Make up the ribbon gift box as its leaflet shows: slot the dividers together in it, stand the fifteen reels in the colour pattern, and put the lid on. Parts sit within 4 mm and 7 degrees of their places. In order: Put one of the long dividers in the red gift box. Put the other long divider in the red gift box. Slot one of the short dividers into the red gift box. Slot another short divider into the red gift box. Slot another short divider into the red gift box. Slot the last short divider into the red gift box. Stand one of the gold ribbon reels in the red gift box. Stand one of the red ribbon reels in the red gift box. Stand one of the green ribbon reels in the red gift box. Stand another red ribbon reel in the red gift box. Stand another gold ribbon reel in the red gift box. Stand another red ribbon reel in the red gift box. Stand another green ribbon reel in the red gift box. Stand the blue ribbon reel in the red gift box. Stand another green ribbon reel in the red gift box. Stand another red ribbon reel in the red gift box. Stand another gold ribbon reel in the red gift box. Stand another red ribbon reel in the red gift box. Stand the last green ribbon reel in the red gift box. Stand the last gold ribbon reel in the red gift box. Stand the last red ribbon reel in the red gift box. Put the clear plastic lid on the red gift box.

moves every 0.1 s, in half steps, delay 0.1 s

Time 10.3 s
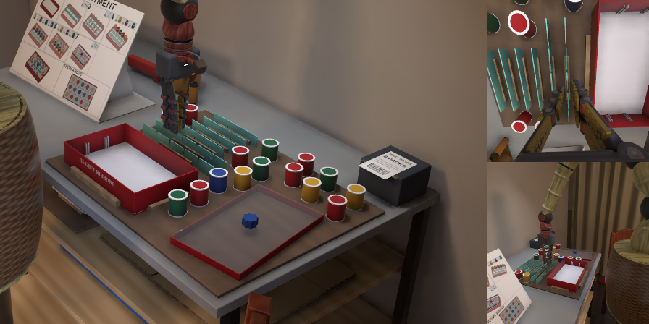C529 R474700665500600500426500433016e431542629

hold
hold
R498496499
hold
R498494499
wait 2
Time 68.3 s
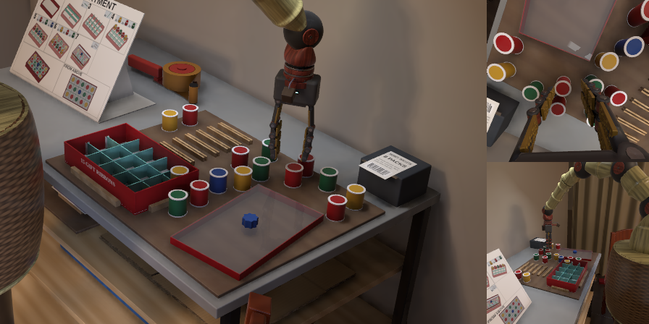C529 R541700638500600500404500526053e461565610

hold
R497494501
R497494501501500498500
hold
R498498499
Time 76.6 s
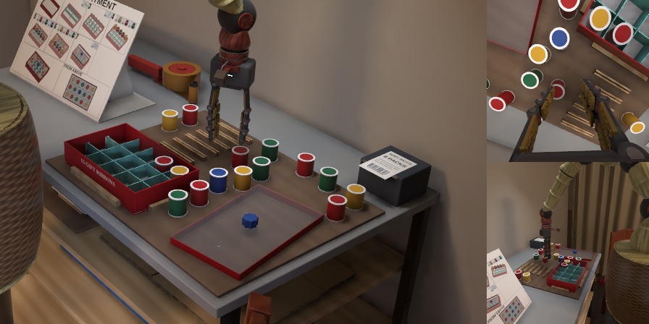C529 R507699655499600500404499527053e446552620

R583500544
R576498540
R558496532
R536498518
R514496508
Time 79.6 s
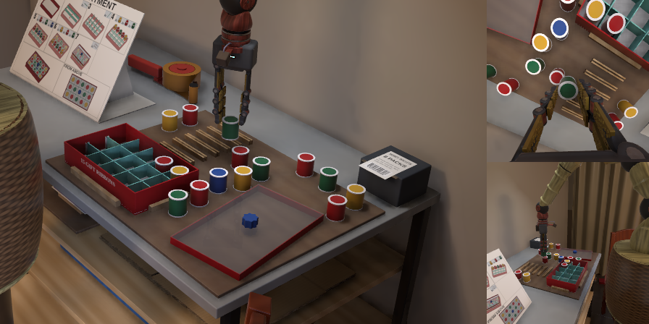C529 R503691659501600501404501527039e440546620

R400500469
R400500469
R400500469
R403500471
R411500474
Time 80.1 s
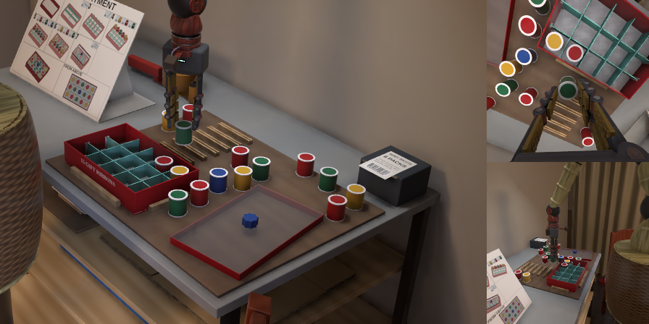C529 R477692651501600501404501527039e427536617

R431498479
R455498485
R479498492
R493498496
hold
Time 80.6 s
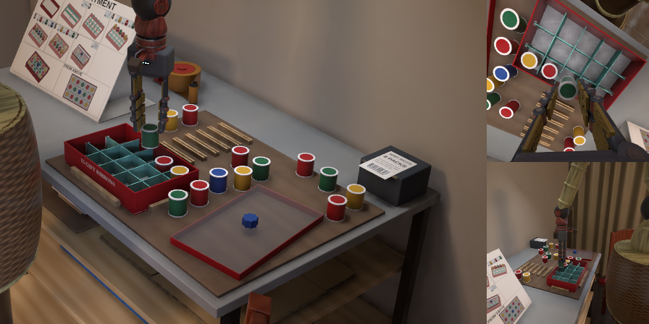C529 R461693646500600501404500527039e420532615

hold
R499522497500504500500
R499548497500506500500
R499558497
R501548498501502498500
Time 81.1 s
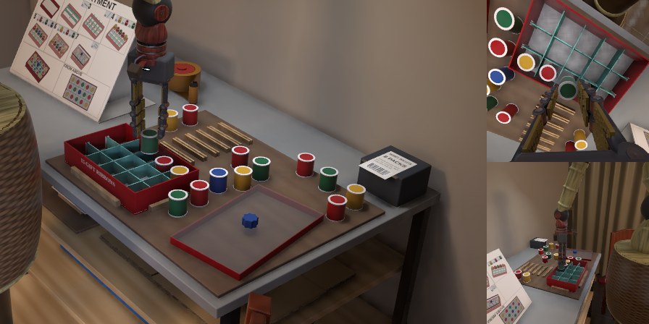C529 R461698646500600500404500529039e423535617

R499536497
R498524496501502498510
R498512499501502498505
R498506499
hold
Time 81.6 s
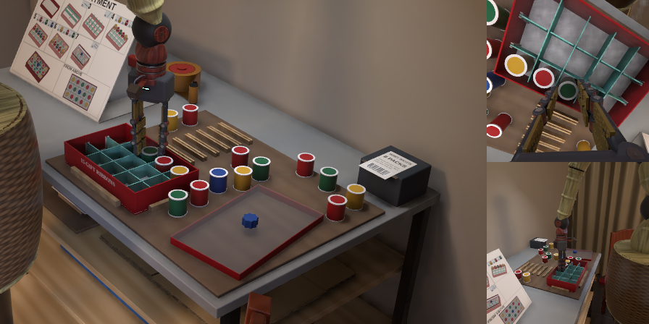C529 R461707646500600500405500531039e428542620

R498500499
hold
hold
hold
hold
R501470503500498500509
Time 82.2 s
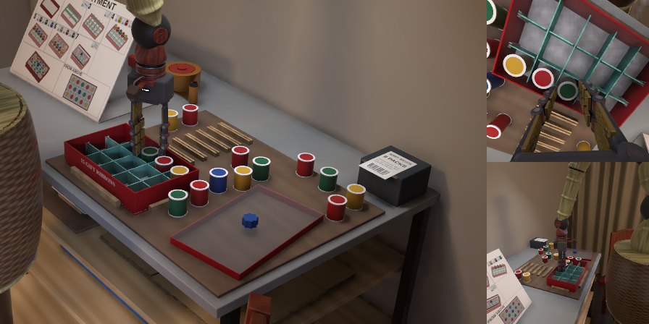C529 R461708646501600501405500531044e428543621

R505444515
R515446550
R524468586
R531490606499498502500
R535498611
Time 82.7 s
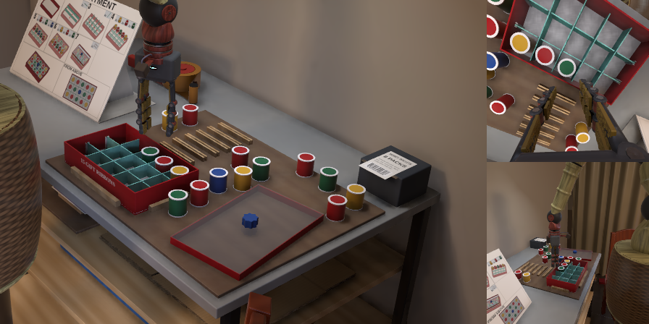C529 R465699659501600500405501530049e424539623

R533500607
R529498605501498498500
R530498603
R532500604503498499500
R532500604
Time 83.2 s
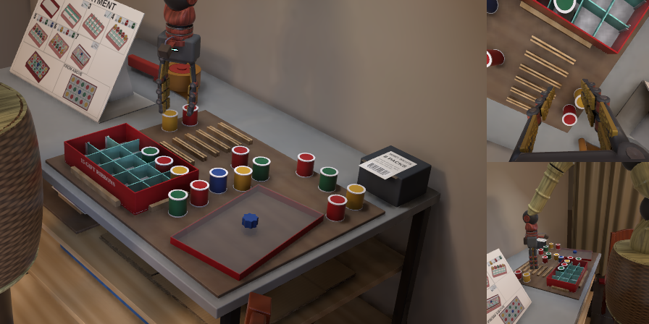C529 R474700688500600499404501529053e427549638

R530500596503498499500
R522500573
R514498548
R506496522
hold
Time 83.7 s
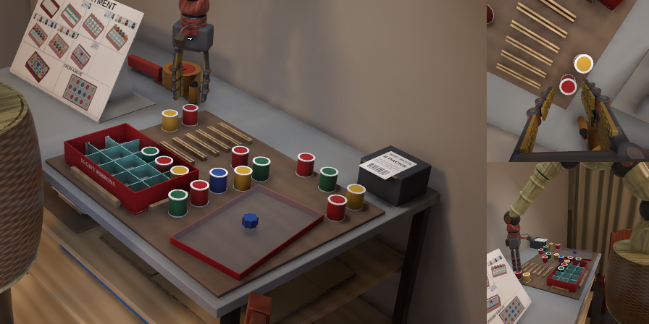C529 R480700709500600500404500527053e430559648

hold
R502496497
hold
hold
hold
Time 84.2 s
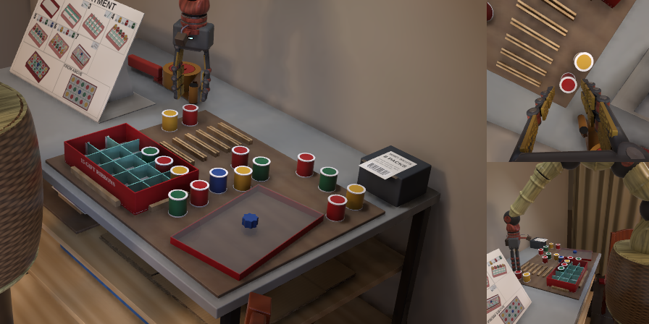C529 R480700709500600500404500527053e430560649

R500496496
hold
R502498497
hold
hold
R498516496
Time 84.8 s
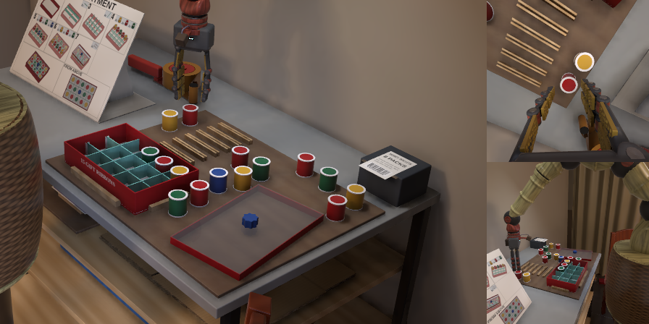C529 R480701709500600500404500527053e430560649

R496534495500500500477
R496538495
R500524500
R501512498
hold
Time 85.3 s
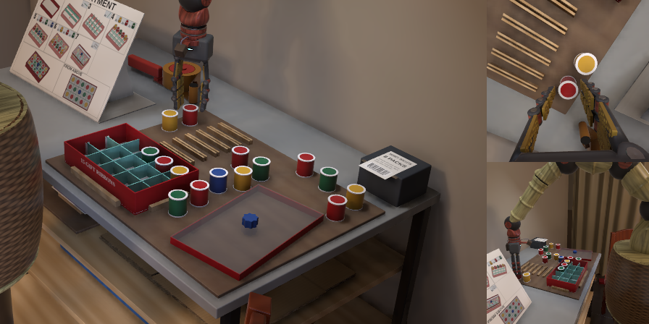C529 R480708709500600500404500527048e431565650

hold
hold
R499496497
hold
hold
hold
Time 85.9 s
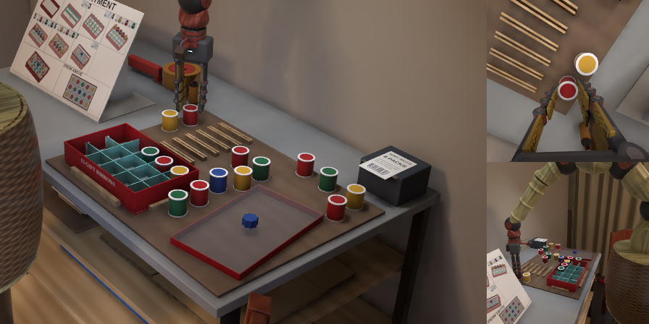C529 R480708709500600500404500527039e431565651

hold
R499494497
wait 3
R499472497
R499444495
R497418489
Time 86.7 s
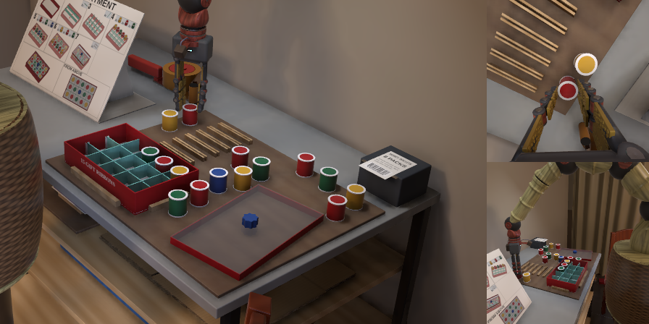C529 R480707709500600500404500527039e431564650

R487414474
R474436450
R459470423
R454494408
R455500407
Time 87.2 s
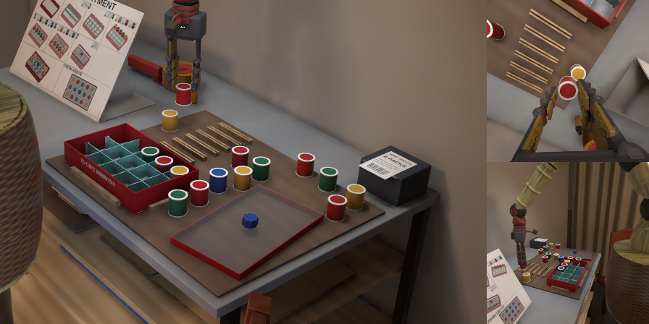C529 R474690699501600501404501527039e425547641

R453502406
R452500407
R451500409
R453500410
R455500411
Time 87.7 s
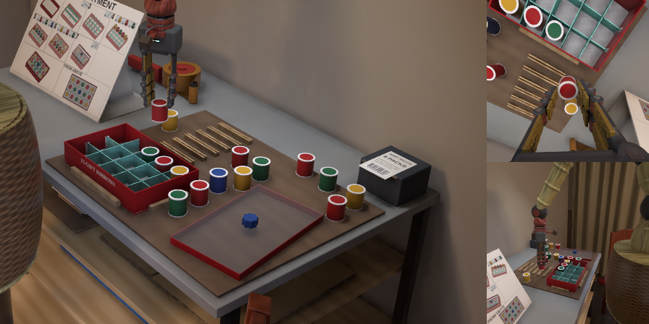C529 R462691675501600501404501527039e419537629

R460500419
R467500437
R479500460
R490498481
R497498494
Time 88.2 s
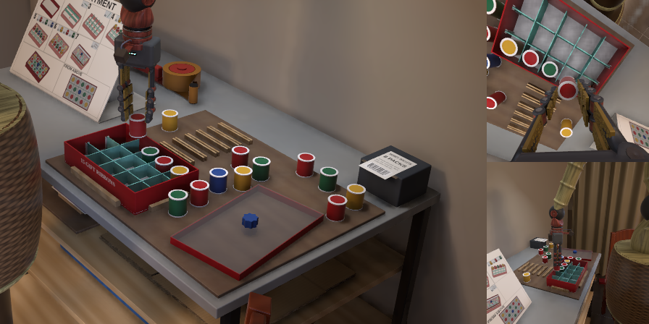C529 R452692656501600501404500527039e415532620

hold
hold
R499522497
R499546497
R498556499
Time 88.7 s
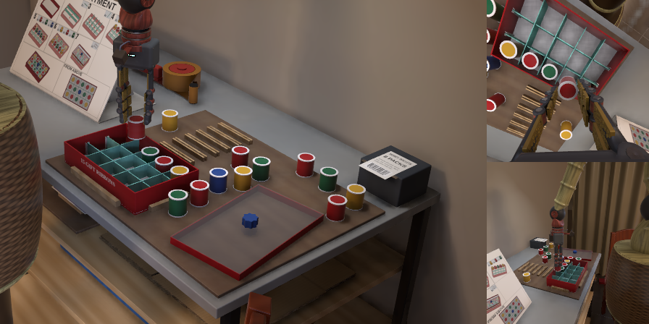C529 R452694656500600500404500527039e416533621

R500550500
R499538497
R498526496503500499510
R498514496503500499505
R499506497500500500500
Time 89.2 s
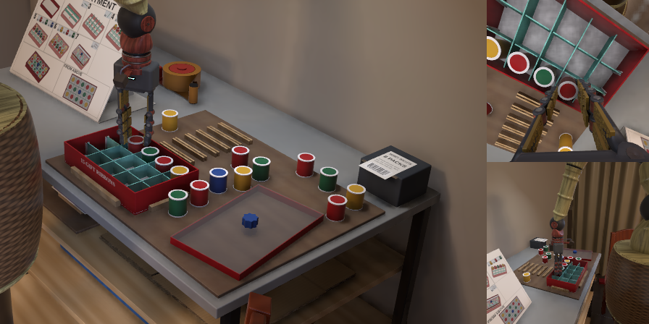C529 R452707656500600500404500527039e421541626

hold
hold
hold
hold
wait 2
R500474500500498500509
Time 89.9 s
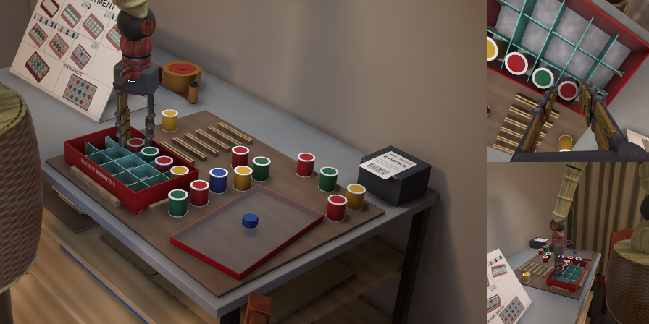C529 R452708656500600500404500527044e422542627

R502452504500494500500
R508450521500484500500
R514464540500472500500
R521482556500464500500
R523494560500462500500
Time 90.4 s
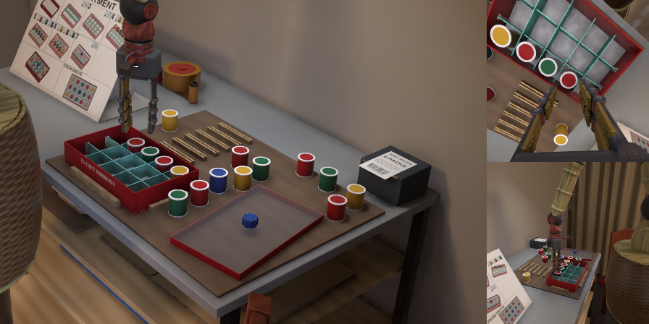C529 R454699661501600500401500516046e419537626

R523498560500464500500
R521498559502464501500
R521498559502464501500
R524500558501464498500
R523500560501464498500
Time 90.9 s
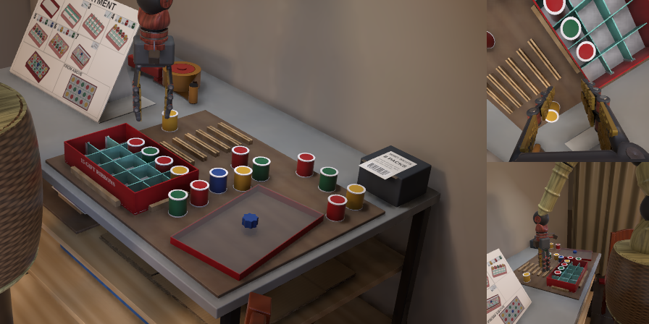C529 R460699677500600500402500482053e421542634

R523500560502464501500
R523500560502464501500
R522500557503464499500
R517498547501470498500
R514498536501478498500
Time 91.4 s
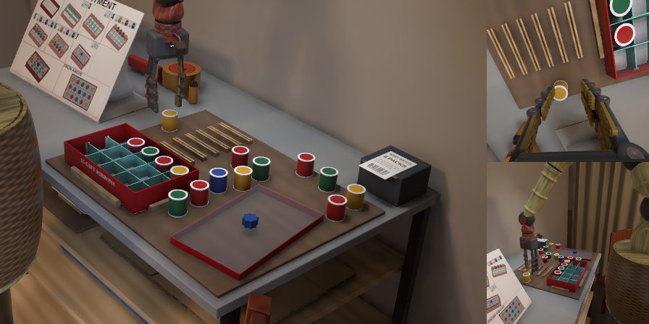C529 R466700694500600500414500450053e423550642

R508496518503488499500
hold
hold
R500496496500500500500
R501498498
